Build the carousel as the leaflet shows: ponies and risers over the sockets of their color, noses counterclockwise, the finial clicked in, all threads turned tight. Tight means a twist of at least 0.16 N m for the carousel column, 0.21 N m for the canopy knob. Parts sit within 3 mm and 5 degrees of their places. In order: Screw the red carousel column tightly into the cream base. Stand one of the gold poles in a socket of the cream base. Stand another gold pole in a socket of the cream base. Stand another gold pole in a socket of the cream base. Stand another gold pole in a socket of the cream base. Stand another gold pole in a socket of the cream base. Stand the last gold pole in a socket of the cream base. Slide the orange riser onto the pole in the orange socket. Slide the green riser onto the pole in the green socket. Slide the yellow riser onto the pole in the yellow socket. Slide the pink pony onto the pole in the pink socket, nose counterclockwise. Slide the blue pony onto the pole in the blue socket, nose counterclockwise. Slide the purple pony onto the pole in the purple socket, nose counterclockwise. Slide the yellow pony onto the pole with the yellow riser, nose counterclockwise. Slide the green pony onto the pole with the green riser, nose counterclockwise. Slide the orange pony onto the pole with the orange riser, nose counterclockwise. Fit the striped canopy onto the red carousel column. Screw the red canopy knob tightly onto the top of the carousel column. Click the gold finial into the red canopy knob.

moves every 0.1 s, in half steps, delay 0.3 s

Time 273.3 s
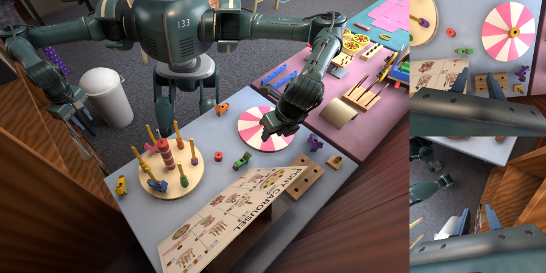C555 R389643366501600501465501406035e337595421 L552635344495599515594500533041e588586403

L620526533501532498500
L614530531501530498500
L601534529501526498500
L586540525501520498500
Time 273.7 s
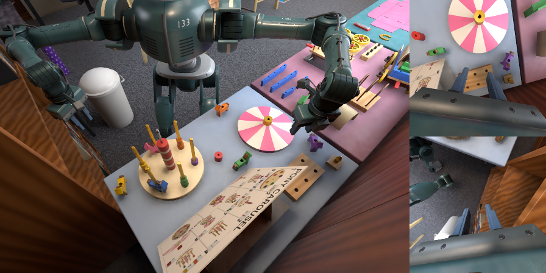C555 R389643366501600501465501406035e337595421 L575639350497599516599500513041e594591413

L571548519498512499500
L558558513498506499500
L544570511
L527566508
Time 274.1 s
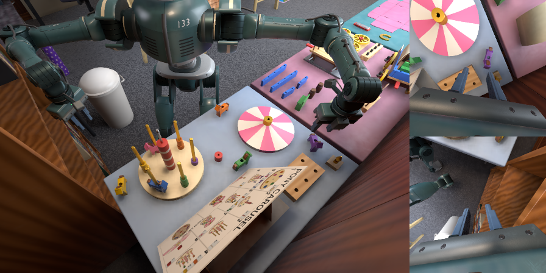C555 R389644366501600501465501406035e337595421 L596648357500599516600500496041e598597423

L512550504
L503528500
L501514498
hold
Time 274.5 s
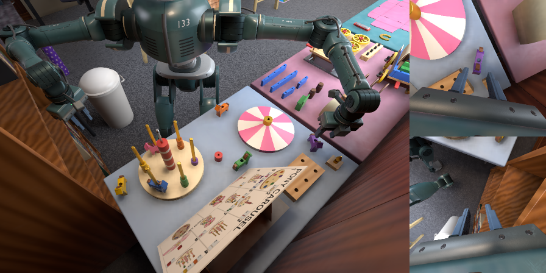C555 R389644366501600501465501406035e337595421 L603661358501599516600500495041e598599424

hold
hold
hold
L497512500
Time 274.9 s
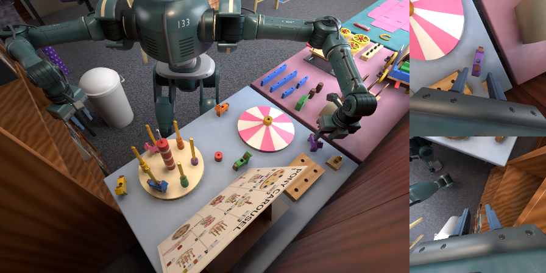C555 R389644366501600501465501406035e337595421 L603663358501599516600500495041e598599424

L497528500
L500546500
L500556500
L498550499
L498536499
L500518500
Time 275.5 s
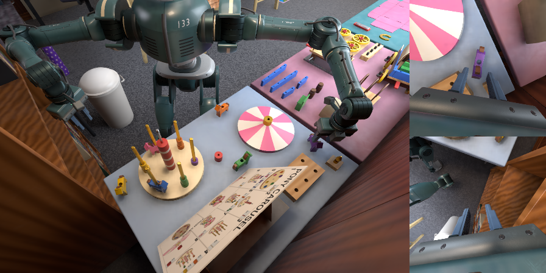C555 R389644366501600501465501406035e337595421 L603670358501599516600500495041e598600422

hold
hold
L500498500500500500460
L500500500500500500460
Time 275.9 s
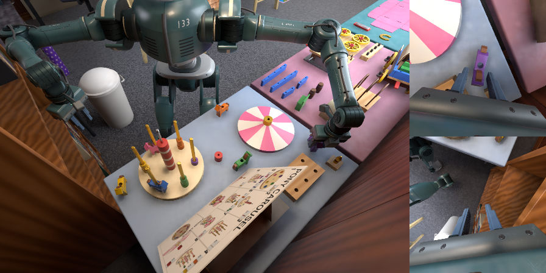C555 R389644366501600501465501406035e337595421 L603677358501599516600500495041e597600421

L500500500500500500460
hold
hold
hold
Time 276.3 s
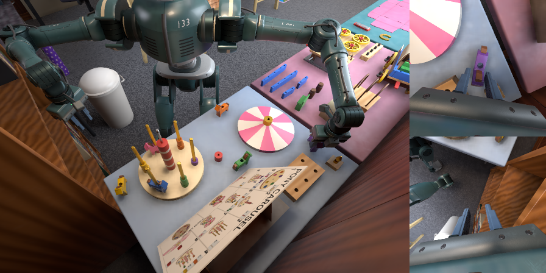C555 R389644366501600501465501406035e337595421 L603676358501599516600500495023e597600421

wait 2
L500486500
L498470499500502500500
L488448499500510500500
L474432498502520501500
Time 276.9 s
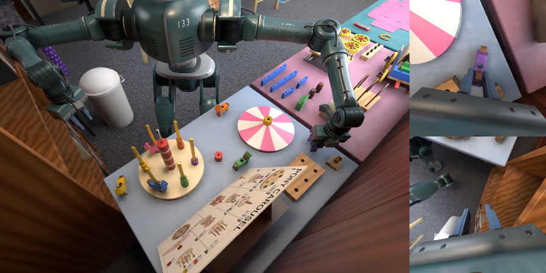C555 R389644366501600501465501406035e337595421 L603676358501599516600500495021e598600422

L446426495502538501500
L422430494500554500500
L405442493500568500500
Re502500501 L396452492500576500500e494480478
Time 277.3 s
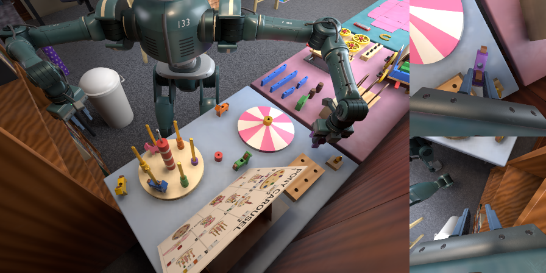C555 R389644366501600501465501406035e337595421 L599665358502599516599500485021e598599424

L390460490502580501500
L390462490502580501500
L390464490502580501500
L390464490500578500500
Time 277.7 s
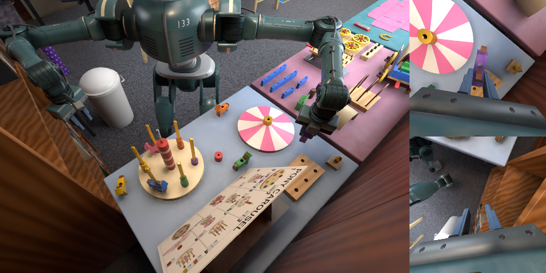C555 R389643366501600501465502406035e337595421 L579653356510599512579500439021e597596420

L387464490500578500500e470464443
Re500494503 L387464490500578500500e468460443
L388462489502580501500e462460441
L388464489502580501500e457464440
